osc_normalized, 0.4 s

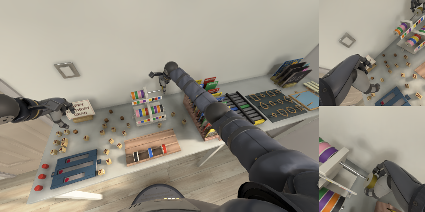R 721 -111 966, -10 -1 -99, 98 15 -10, 30, tips 15 16 124, 15 78 125, 6 45 62, -10 43 56, -22 42 51. L 440 319 1106, 0 0 -100, -100 0 0, 38, tips 15 -10 124, 15 -83 125, 6 -43 74, -10 -41 66, -22 -40 59. Base. Camera 126 -10 1507, 64 -8 -77, -13 -99 0

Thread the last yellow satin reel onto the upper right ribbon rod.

[-0.025, 0.088, -0.005, 0.000, 0.000, 0.000, 0.68, 0.000, 0.000, 0.000, 0.000, 0.000, 0.000, 0.000, 0.000, 0.000, 0.000, 0.000, 0.000, 0.000, 0.000, 0.000, 0.000, 0.000, 0.000, 0.000, 0.000, 0.000, 0.20, 0.000, 0.000, 0.000, 0.000, 0.000, 0.000, 0.000, 0.000, 0.000, 0.000, 0.000, 0.000, 0.000, 0.000, 0.000, 0.000, 0.000, 0.000]
